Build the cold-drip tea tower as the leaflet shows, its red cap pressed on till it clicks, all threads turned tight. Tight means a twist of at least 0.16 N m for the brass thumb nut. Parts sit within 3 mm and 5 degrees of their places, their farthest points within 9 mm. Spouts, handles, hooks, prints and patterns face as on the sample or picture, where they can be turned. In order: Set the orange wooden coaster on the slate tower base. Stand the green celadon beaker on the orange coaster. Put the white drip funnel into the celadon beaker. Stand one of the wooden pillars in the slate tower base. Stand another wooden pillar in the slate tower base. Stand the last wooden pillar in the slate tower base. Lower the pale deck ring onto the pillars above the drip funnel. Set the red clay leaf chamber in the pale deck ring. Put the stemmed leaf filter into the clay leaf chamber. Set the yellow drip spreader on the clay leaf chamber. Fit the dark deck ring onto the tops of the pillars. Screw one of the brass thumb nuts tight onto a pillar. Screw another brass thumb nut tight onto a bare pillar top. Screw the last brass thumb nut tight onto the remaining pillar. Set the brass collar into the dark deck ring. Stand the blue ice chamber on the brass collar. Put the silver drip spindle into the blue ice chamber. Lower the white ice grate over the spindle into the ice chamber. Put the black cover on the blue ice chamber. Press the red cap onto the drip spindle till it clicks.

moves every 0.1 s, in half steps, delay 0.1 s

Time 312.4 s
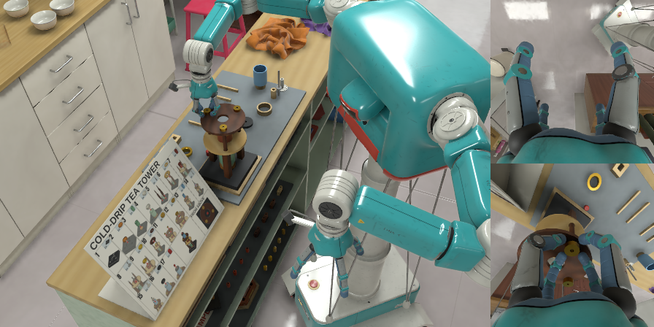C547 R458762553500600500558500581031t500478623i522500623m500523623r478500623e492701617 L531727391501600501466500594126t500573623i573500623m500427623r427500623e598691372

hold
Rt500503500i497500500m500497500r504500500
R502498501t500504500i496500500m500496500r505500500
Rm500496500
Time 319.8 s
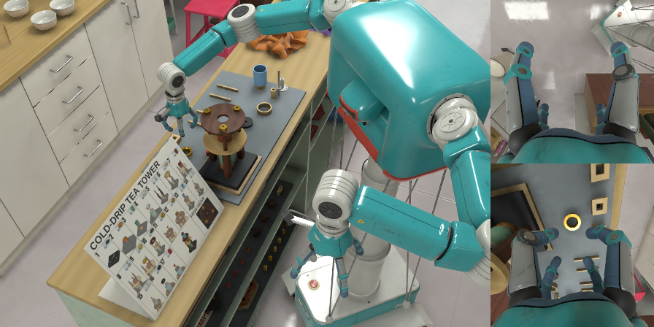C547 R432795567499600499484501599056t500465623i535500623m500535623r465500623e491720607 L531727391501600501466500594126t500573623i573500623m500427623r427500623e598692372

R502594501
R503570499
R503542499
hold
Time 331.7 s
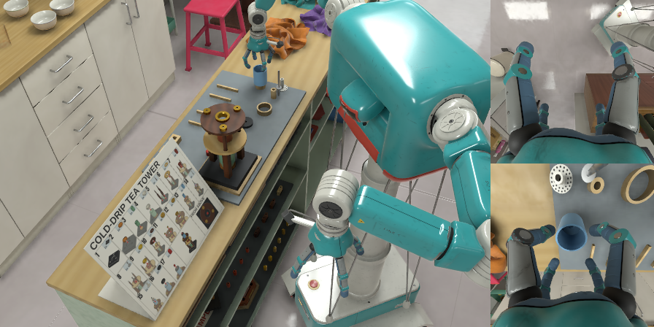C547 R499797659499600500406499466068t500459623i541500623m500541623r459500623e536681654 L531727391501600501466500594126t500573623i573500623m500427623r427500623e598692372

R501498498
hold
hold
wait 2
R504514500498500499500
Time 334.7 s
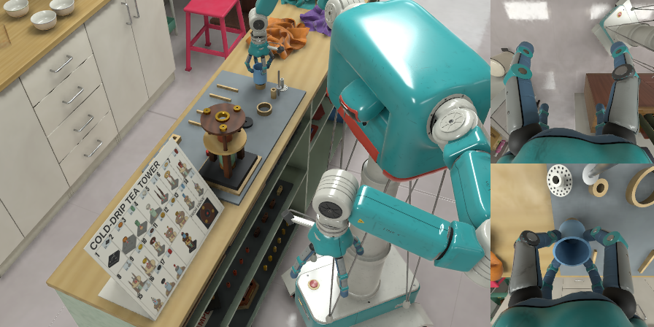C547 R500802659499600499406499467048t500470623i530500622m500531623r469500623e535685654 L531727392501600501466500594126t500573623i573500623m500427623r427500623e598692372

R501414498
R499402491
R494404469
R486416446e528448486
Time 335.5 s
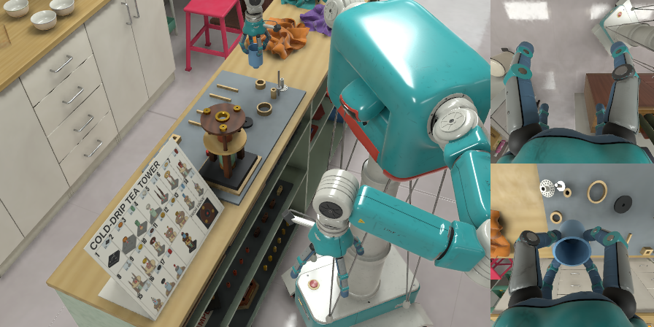C547 R496770643500600499406499466048t500470623i530500622m500531623r469500623e544663649 L531727391501600501466500594126t500573623i573500623m500427623r427500623e598692372

R476462405
R476462405
R474462404
R474462404
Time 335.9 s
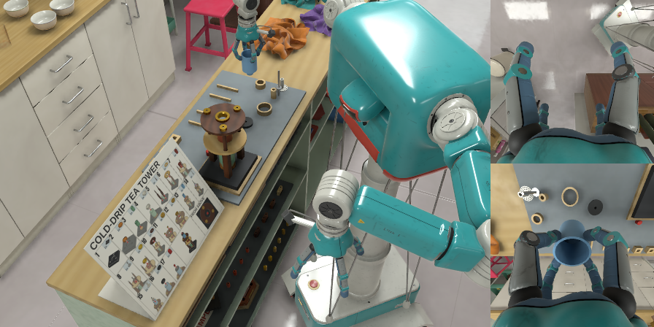C547 R490761620500600499406499466048t500470623i530500622m500531623r469500623e540666649 L531727391501600501466500594126t500573623i573500623m500427623r427500623e598692372

R475462402
R476460405
R476460405498502499500
R475462402
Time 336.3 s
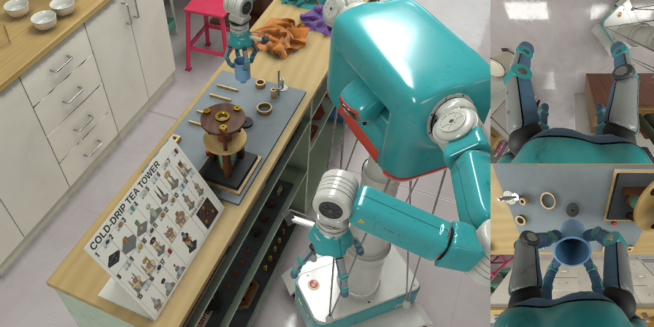C547 R485755602500600499406499466048t500470623i530500622m500531623r469500623e533675651 L531727391501600501466500594126t500573623i573500623m500427623r427500623e598692372

R475462402
R477460403
R476460405
R476462405
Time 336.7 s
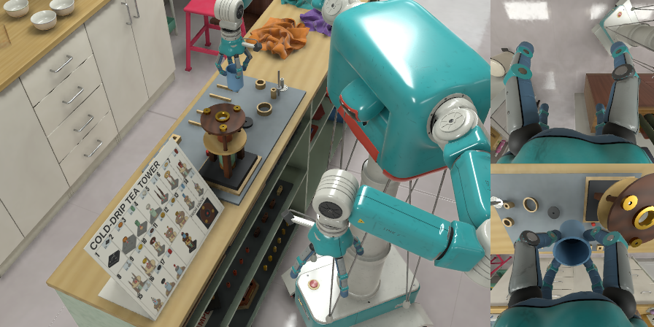C547 R480746581500600498406499467048t500470623i530500622m500531623r469500623e516692645 L531727391501600501466500594126t500573623i573500623m500427623r427500623e598692372

R476462405
R478462405500498500500
R478468404e435506409
R480480411e448488419
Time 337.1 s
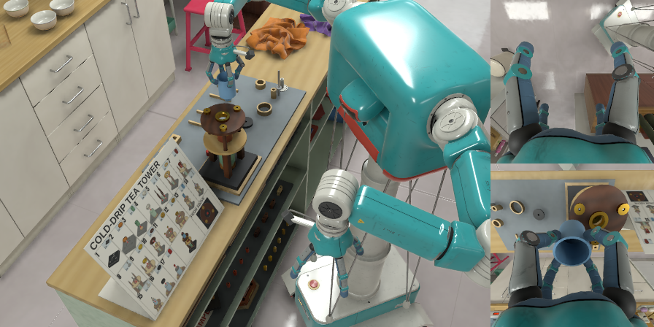C547 R474739561500600498406500467048t500470623i530500622m500531623r469500623e499700628 L531727391501600501466500594126t500573623i573500623m500427623r427500623e598692372

R487506440m501476491e469492445
R497528472m501476491e489510480
R501522494m501476491
Rm501476491
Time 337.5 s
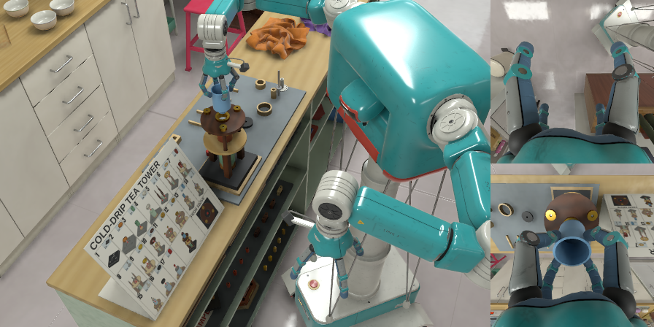C547 R471740547500600498406500466048t500470623i530500622m500531623r469500623e491699616 L531727391501600501466500594126t500573623i573500623m500427623r427500623e598692372

R502498501m501476491
Rm501476491
Rm502476491
Rm502476491
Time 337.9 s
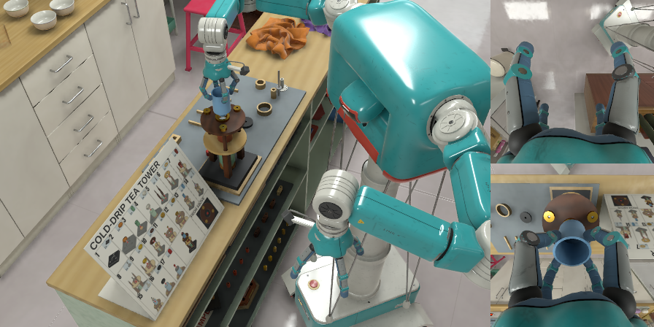C547 R471741547500600498406500466048t500470623i530500622m500531623r469500623e491700616 L531727391501600501466500594126t500573623i573500623m500427623r427500623e598692372

Rm502476490
Rm502476490
Rm502476490
Rm502476490
R502498501m502476490 Le500490500
R501506503502500501500m502476490
R500514504m502476490
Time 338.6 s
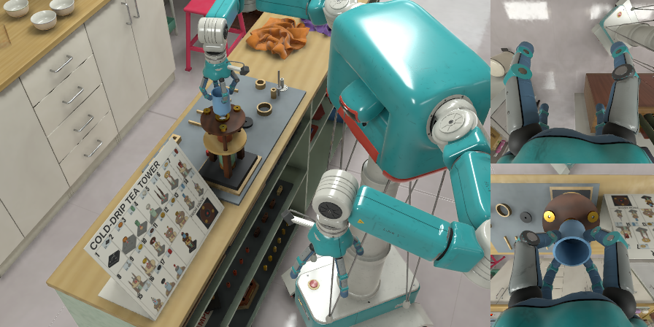C547 R471741547500600498406500466048t500470623i530500622m500531623r469500623e491699616 L531727391501600501466500594126t500573623i573500623m500427623r427500623e598692372

R502524505502502501500m502476490
R501522503m502476490
R502522501499500502500m502476490
R502520501m502476490
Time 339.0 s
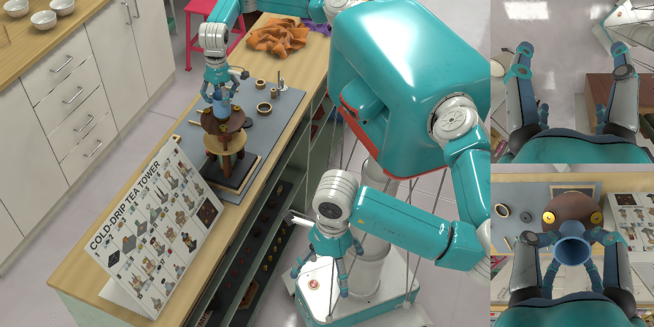C547 R471746548500600499406500467048t500470623i530500622m500531623r469500623e492701617 L531727391501600501466500594126t500573623i573500623m500427623r427500623e598691372

Rm502476490
R502502501m502476490
Rm502476490
Rm502476490
Rm502476490
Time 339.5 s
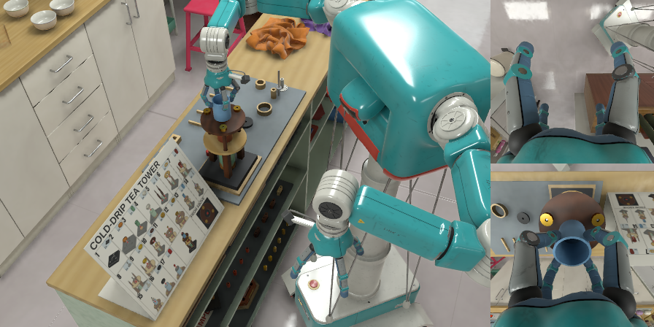C547 R471749548499600499406499467049t500469623i531500623m500532623r468500623e492702617 L531727391501600501466500594126t500573623i573500623m500427623r427500623e598691372

Rm502476490
Rt500512496i482500494m502482494r518500494
Rt500504499i494500499m501493499r507500499
Rt500499500i501500500m500501500r499500500
Rt500498500i502500500m500502500r498500500
Rt500497500i503500500m500503500r497500500
Rt500496500i504500500m500504500r496500500
Rt500495500i506500500m500505500r495500500
Rt500496500
Rt500497500m500503500
hold
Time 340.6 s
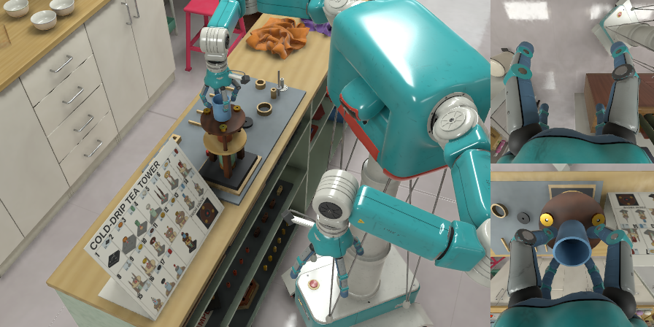C547 R471749548499600499406499467061t500463623i537500623m500537623r463500623e492703617 L531727391501600501466500594126t500573623i573500623m500427623r427500623e598691372

R500492500
R500472500
R502452501
R505444509
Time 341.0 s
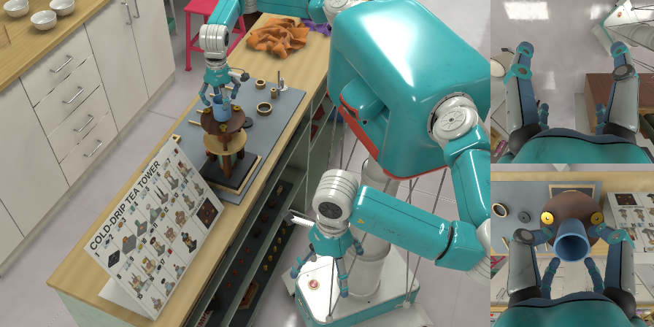C547 R470745548499600499406499467064t500461623i538500623m500538623r462500623e492702617 L531727391501600501466500594126t500573623i573500623m500427623r427500623e598691372

R511450520
R524482545
R535512571
R543530588
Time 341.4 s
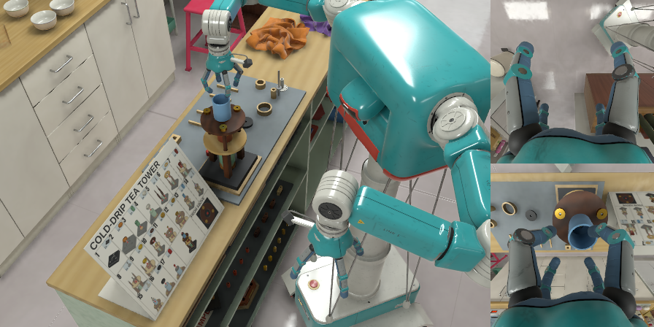C547 R474739554499600499406499467064t500461623i539500623m500538623r462500623e494697621 L531727391501600501466500594126t500573623i573500623m500427623r427500623e598691372

R546532591
R547534592
R547534592
R547534594
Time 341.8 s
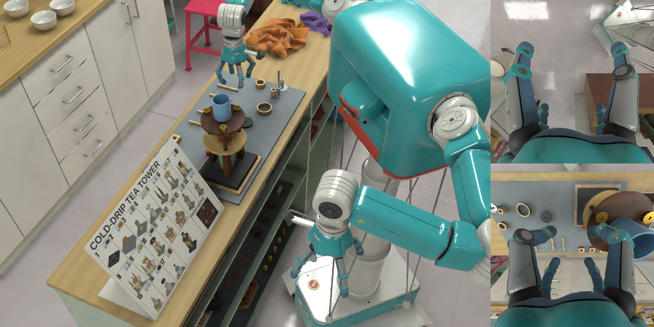C547 R483747574499600499406499467064t500461623i539500623m500538623r462500623e509693639 L531727391501600501466500594126t500573623i573500623m500427623r427500623e598691372

R547534594
R547534594
R547534594
R547534594
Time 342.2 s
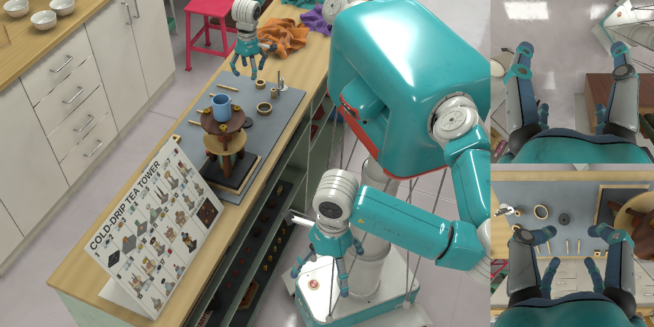C547 R495756596499600499406499467064t500461623i539500623m500538623r462500623e533673651 L531727391501600501466500594126t500573623i573500623m500427623r427500623e598691372

R547534594
R547534594e553440488
R547534594502498501500
R545534593
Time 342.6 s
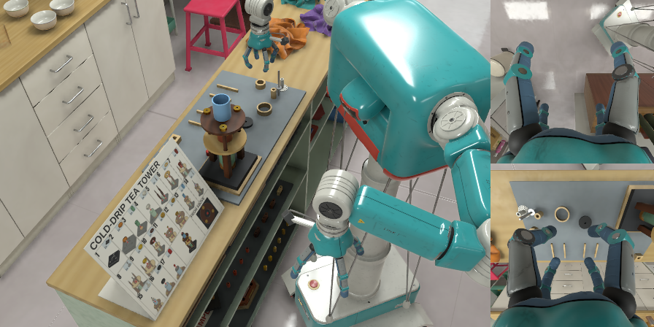C547 R504764616499600499406499466064t500461623i539500623m500538623r462500623e545660648 L531727391501600501466500594126t500573623i573500623m500427623r427500623e598691372

R547534594
R546536591
R545542587
R537560575
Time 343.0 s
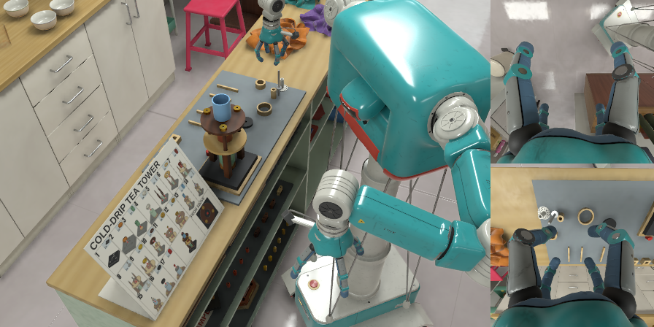C547 R513771633499600500406499466064t500461623i539500623m500538623r462500623e548656646 L531727391501600501466500594126t500573623i573500623m500427623r427500623e598691372

R528574556
R516572533
R507556514
R501530503
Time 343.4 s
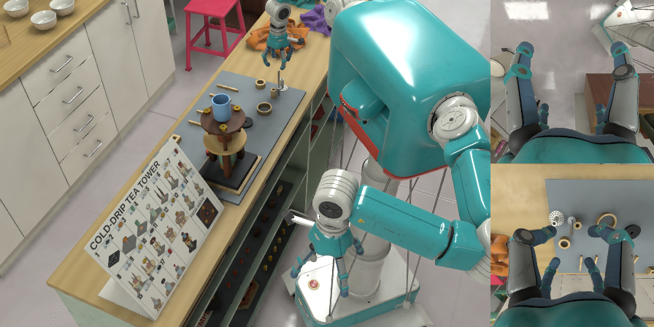C547 R517786643499600499406499466064t500461623i539500623m500538623r462500623e543664650 L531727392501600501466500594126t500573623i573500623m500427623r427500623e598691372

hold
hold
hold
hold
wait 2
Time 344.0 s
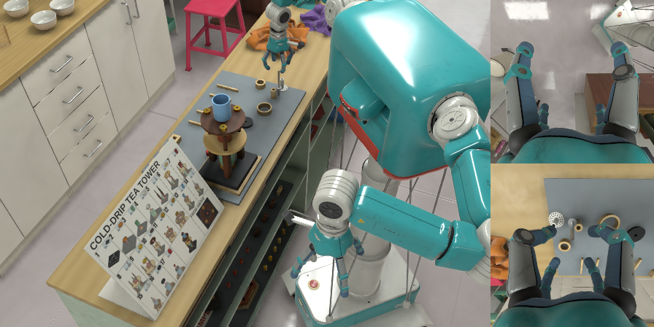C547 R517788643499600500406499466064t500461623i539500623m500538623r462500623e542667651 L531727391501600501466500594126t500573623i573500623m500427623r427500623e598691372

Rt500508500i492500500m500492500r508500500
R502498501t500512500i488500500m500488500r512500500
Rt500512500m500488500r512500500
Rt500512500i488500500m500488500r512500500
Rt500511500i489500500m500488500r512500500
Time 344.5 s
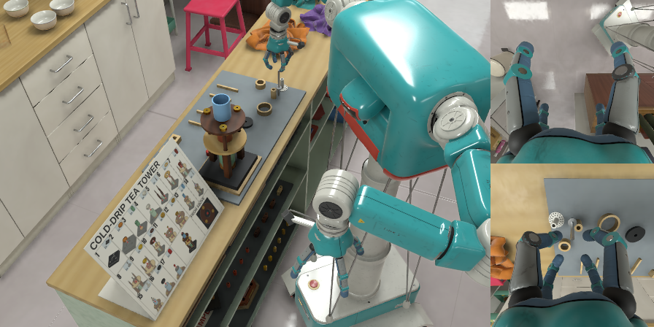C547 R517788643499600500406499466042t500473623i528500623m500528623r472500623e542667651 L531727391501600501466500594126t500573623i573500623m500427623r427500623e598691372

Rt500506500i493500500m500494500r506500500
Rt500505498i492500497m500492497r508500497
Rt500503500i497500500m500497500r503500500
Rt500503499i496500498m500495498r505500498
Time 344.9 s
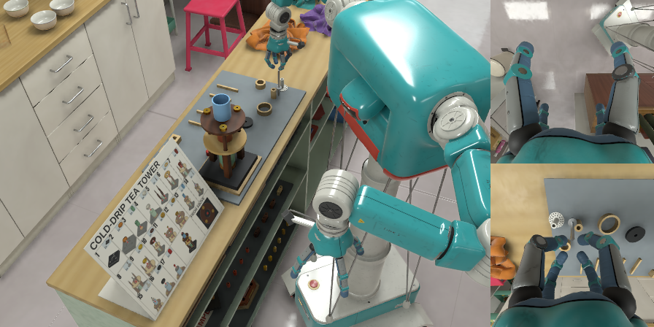C547 R517788643499600500406499466023t500482622i519500622m500518622r482500622e542667651 L531727391501600501466500594126t500573623i573500623m500427623r427500623e598691372

Rt500508497i489500495m500488495r512500495
Rt500501500i499500500m500499500r501500500
Rt500505498i493500497m500493497r507500497
Rt500496503i504500504m500505504r495500504
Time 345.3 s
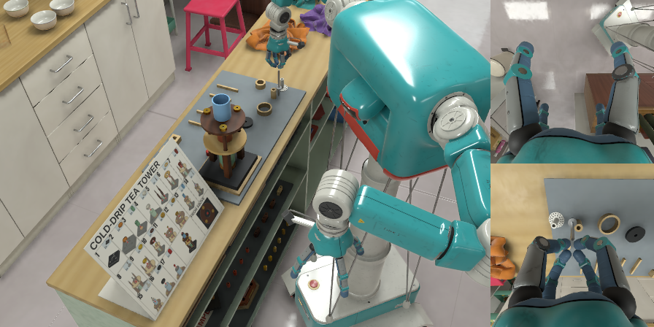C547 R517788643499600500406499466013t500486622i513500621m500512621r488500621e542667651 L531727391501600501466500594126t500573623i573500623m500427623r427500623e598691372

Rt500501500i498500500m500498500r502500500
Rt500496502i505500503m500505503r495500503
hold
Ri503500502
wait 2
R503514499
R503530497
R503536497
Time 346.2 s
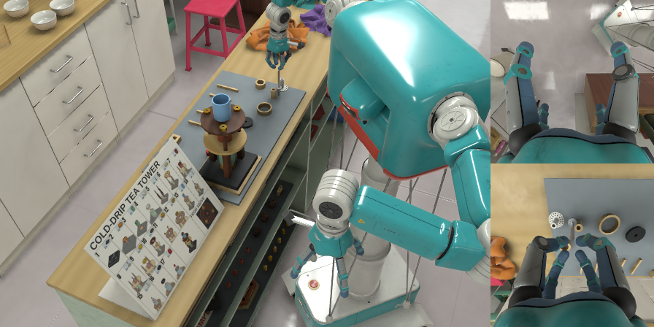C547 R518790643499600500406499466019t500483623i516500623m500516623r484500623e541668651 L531727391501600501466500594126t500573623i573500623m500427623r427500623e598691372

R502532501
R502518501
hold
hold
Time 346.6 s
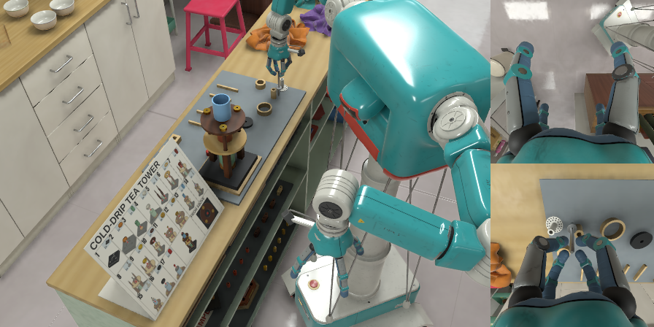C547 R518796643499600500406499466019t500483623i516500623m500516623r484500623e539674653 L531727391501600501466500594126t500573623i573500623m500427623r427500623e598691372

Rt500504500i495500500m500496500r504500500
Rt500505500m500495500r505500500
Rt500505500i494500500m500495500
Rt500505500i494500500m500495500r505500500
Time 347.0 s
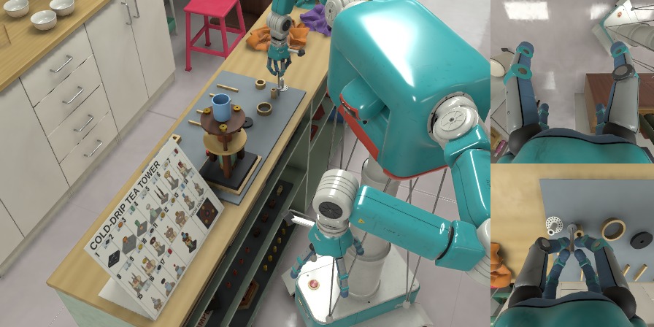C547 R518796643499600500406499466013t500487623i513500624m500513623r487500623e539674653 L531727391501600501466500594126t500573623i573500623m500427623r427500623e598691372

Rt500505500i494500500m500495500r505500500
Rt500505500i494500499m500495500r505500500
Ri495500499m500494500
Rt500506496i490500494m500490494r509500494
Rt500512492i481500488m500482488r518500488
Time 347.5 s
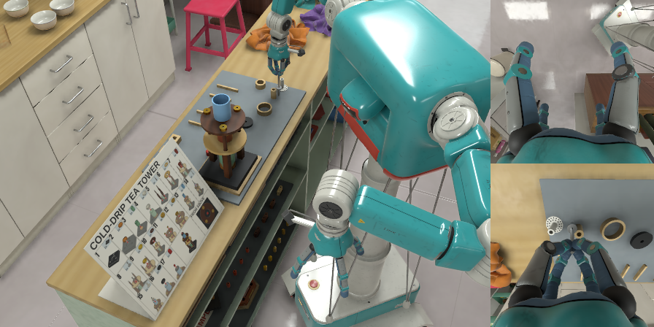C547 R518796643499600500406499466005t500491624i509500624m500509625r490500624e539674653 L531727391501600501466500594126t500573623i573500623m500427623r427500623e598691372

Rt500517488i475500481m500476481r525500482
R500496500t500516489i476500483r524500483
R502480501t500515490i477500483m500477483
R502462501i478500484m500478484
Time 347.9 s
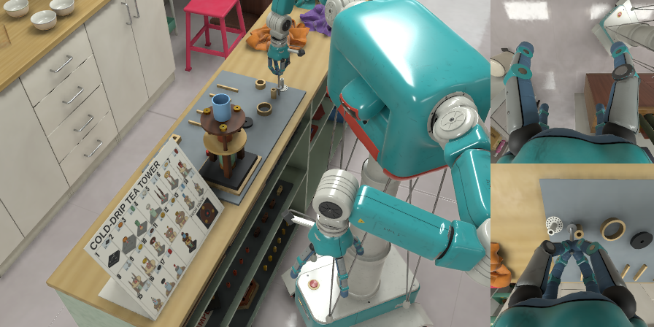C547 R518796643499600500406499466001t500493622i506500623m500507623r491500623e539674653 L531727391501600501466500594126t500573623i573500623m500427623r427500623e598691372

R502452501
R503446499
R503434499
R500420496
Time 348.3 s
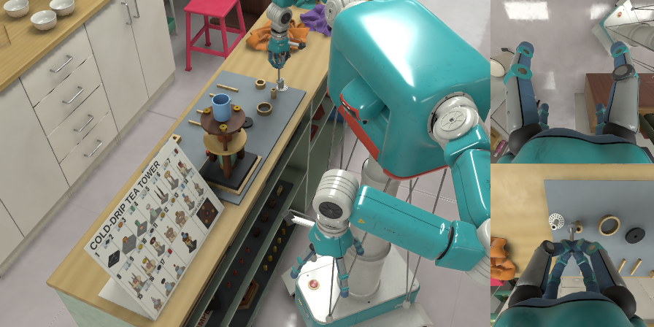C547 R518786643499600500406499466001t500493622i506500623m500507623r491500623e544663649 L531727391501600501466500594126t500573623i573500623m500427623r427500623e598691372

R492412479e544438473
R481412459
R471424440
R463436425
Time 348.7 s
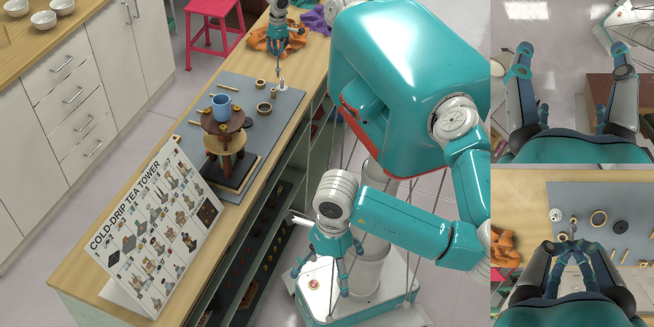C547 R516770639499600500406499466001t500493622i506500623m500507623r491500623e551653645 L531727391501600501466500594126t500573623i573500623m500427623r427500623e598691372

R457444418
R458444416
R460444415500500500500
R459444417
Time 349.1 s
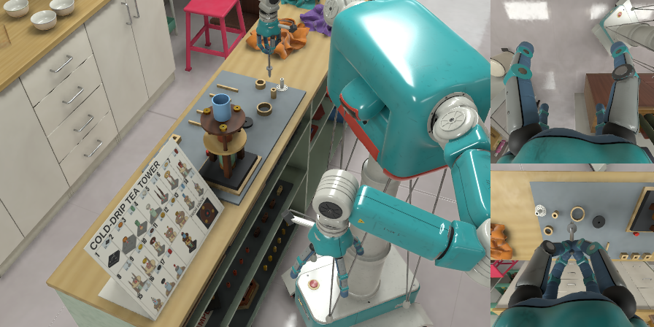C547 R508757622499600500406499466001t500493622i506500623m500507623r491500623e552650643 L531727391501600501466500594126t500573623i573500623m500427623r427500623e598691372

R458444415
R458446415
R459446417
R458444416
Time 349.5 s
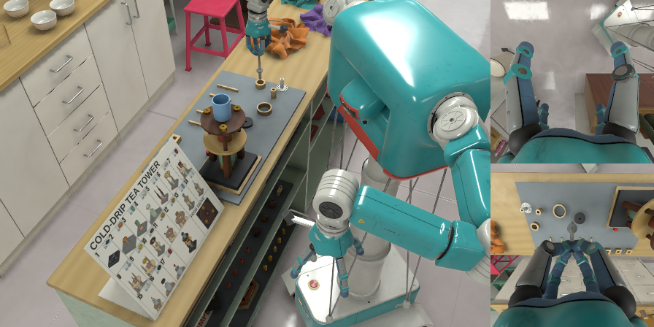C547 R500746604499600501406500466001t500493622i506500623m500507623r491500623e546657647 L531727391501600501466500594126t500573623i573500623m500427623r427500623e598691372

R458442415i478500485m499478484r524500483
R460444415501500498500m499478484
R461446418501500498500m499478484
R460444415m499478484
